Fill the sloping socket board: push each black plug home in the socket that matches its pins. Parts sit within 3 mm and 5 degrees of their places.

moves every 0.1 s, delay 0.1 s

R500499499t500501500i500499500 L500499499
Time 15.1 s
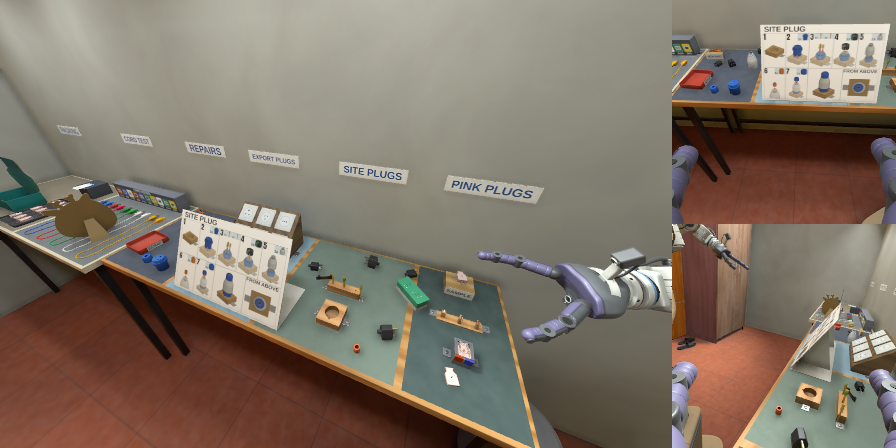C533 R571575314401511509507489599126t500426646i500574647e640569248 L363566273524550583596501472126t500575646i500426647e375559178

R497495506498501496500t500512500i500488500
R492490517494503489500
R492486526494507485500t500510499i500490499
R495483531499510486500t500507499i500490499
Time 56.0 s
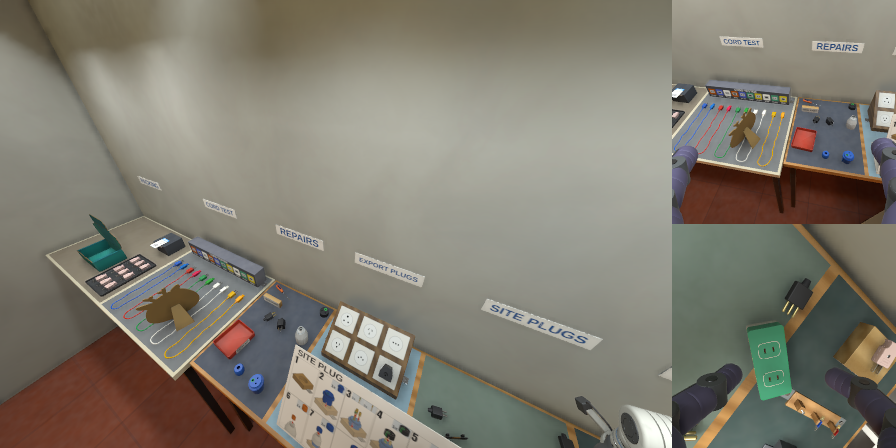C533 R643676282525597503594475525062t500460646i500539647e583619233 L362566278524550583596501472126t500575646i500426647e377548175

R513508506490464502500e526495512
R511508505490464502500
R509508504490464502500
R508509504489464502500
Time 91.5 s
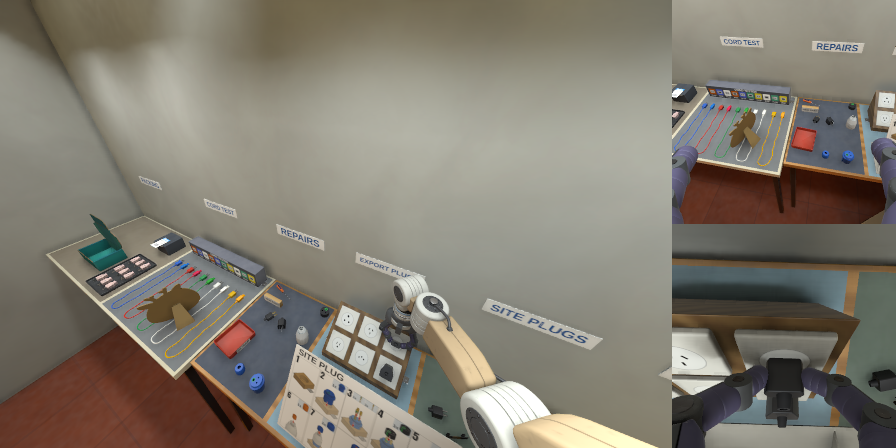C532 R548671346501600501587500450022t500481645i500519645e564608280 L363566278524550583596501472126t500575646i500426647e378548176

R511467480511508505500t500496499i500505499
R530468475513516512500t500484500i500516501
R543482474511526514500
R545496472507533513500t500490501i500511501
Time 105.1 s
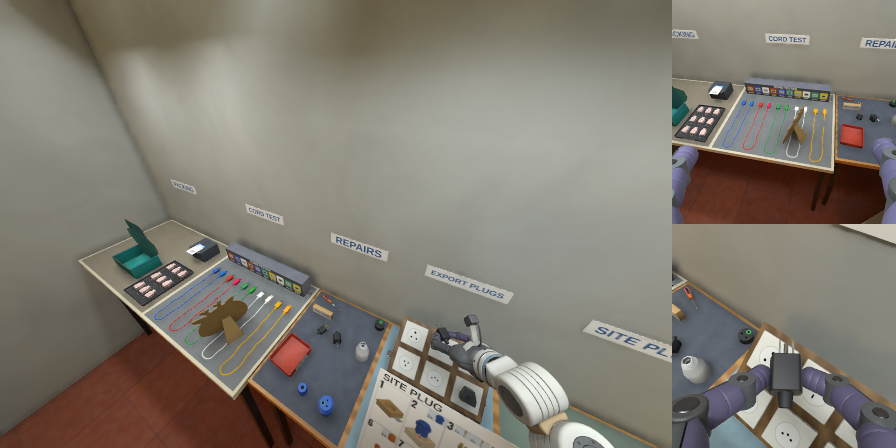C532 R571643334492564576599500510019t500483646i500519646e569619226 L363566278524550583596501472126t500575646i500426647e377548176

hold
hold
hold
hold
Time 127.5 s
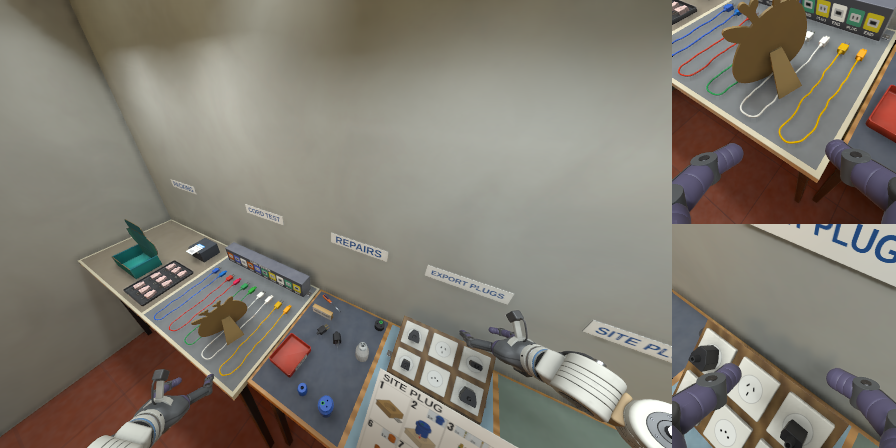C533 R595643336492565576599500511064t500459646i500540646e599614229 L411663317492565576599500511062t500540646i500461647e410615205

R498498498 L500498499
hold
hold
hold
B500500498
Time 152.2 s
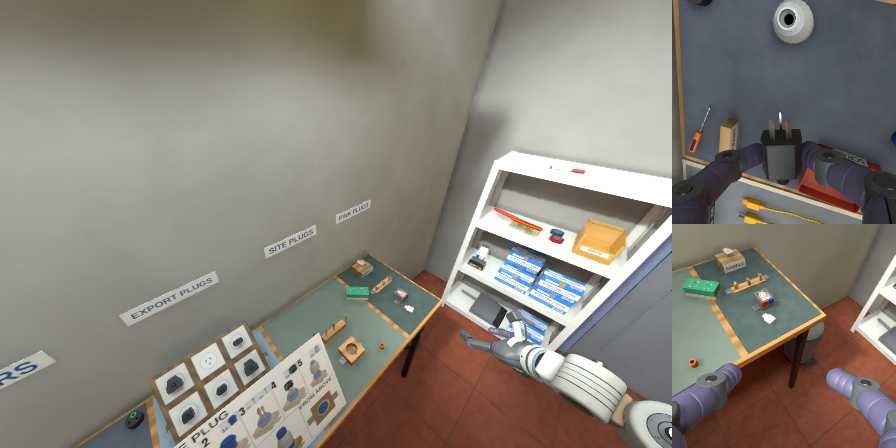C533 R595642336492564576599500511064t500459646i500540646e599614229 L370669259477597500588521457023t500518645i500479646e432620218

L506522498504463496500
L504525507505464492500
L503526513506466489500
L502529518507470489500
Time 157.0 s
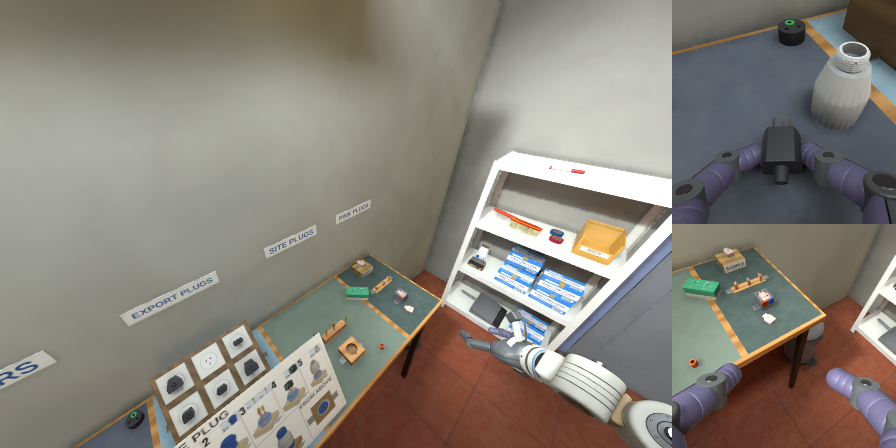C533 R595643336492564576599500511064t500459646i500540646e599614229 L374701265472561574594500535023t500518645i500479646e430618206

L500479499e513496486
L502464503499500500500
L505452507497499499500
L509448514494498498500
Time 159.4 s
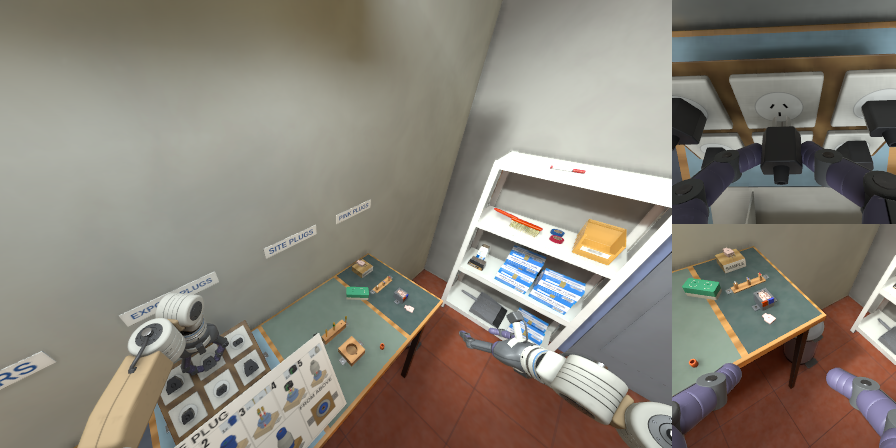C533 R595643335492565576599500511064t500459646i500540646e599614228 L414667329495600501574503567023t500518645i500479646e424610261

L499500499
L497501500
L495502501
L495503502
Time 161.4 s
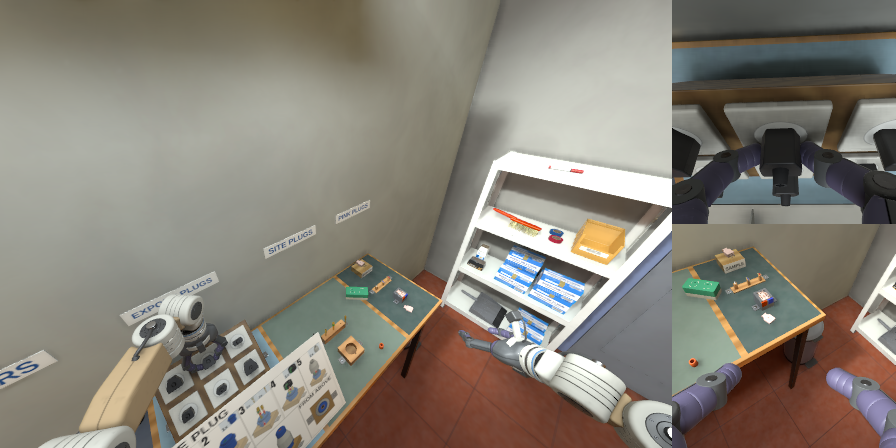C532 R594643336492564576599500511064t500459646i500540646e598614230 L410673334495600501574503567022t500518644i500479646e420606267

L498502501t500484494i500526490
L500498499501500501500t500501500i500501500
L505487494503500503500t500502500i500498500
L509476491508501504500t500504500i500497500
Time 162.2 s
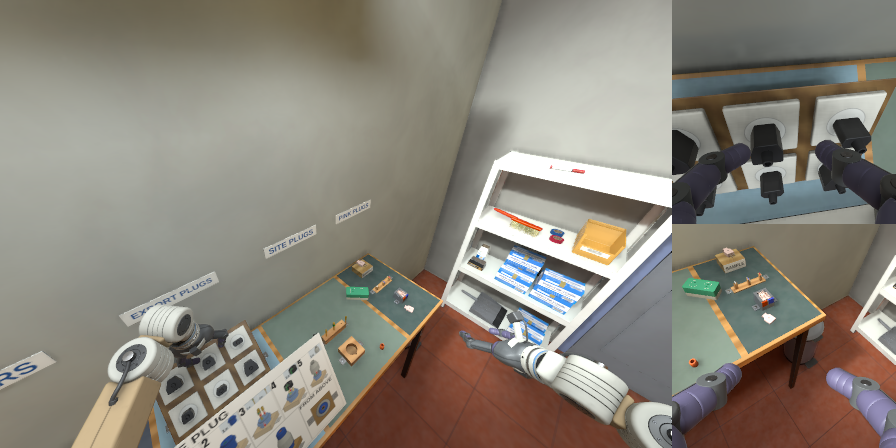C533 R595642336492564576599500511064t500459646i500540646e599614229 L413660337493593535579484559067t500541646i500458647e425615251

L527465521507499507500
L537467511491492509500
L533474503485489509500t500501500
L524482499486491507500
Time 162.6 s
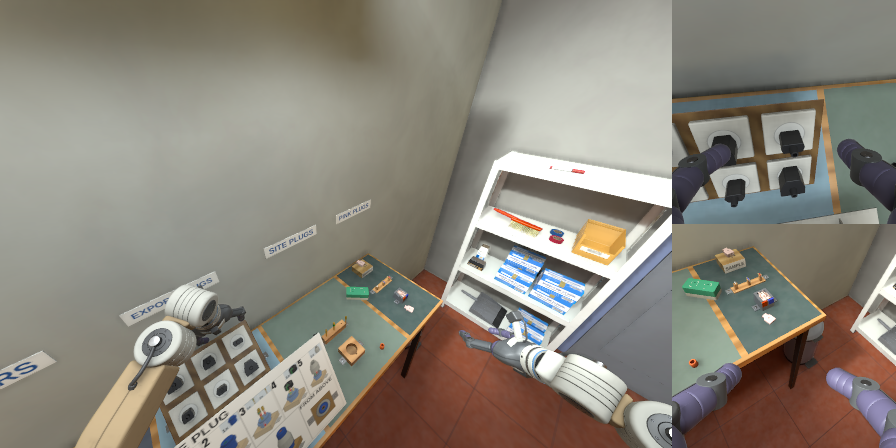C533 R595643336492565576599500511064t500459646i500540646e599614228 L426647343480593531576495564081t500549646i500451647e421609261

L513490497491495504500
hold
L499498498
hold
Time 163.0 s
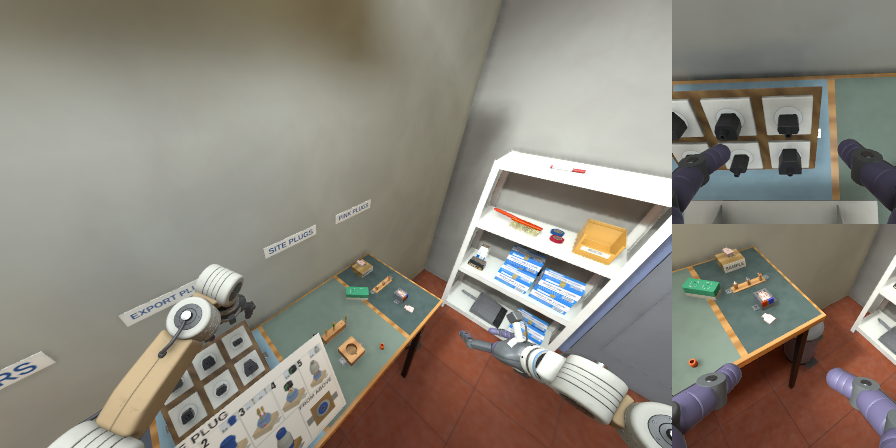C533 R594643335492564576599500511064t500459646i500540646e599614228 L429645342475594523573503568081t500549646i500451647e423606266

hold
hold
hold
hold
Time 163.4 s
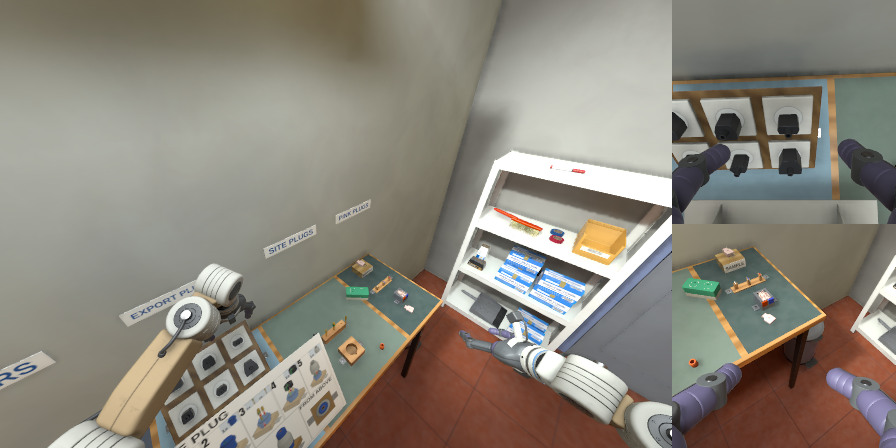C533 R594643335492565576599500511064t500459646i500540646e599614228 L429645342475594523573503568081t500549646i500451647e423606266

hold
hold
hold
hold
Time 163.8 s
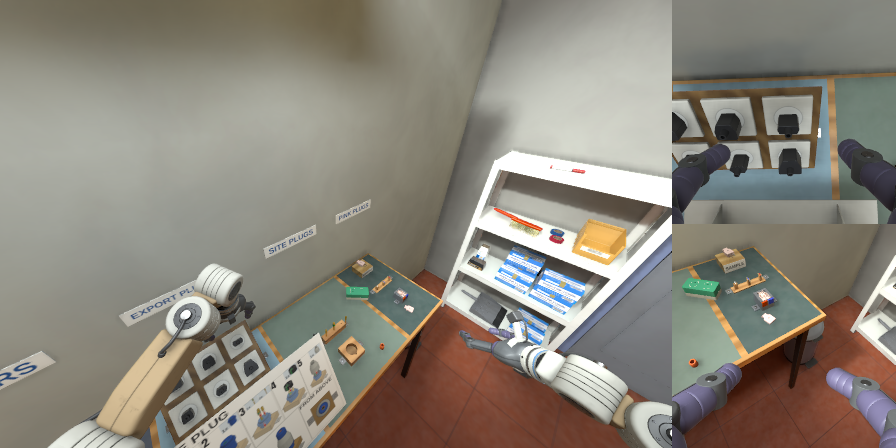C533 R594643335492564576599500511064t500459646i500540646e599614228 L429645342476594523573503568081t500549646i500451647e423606266

done
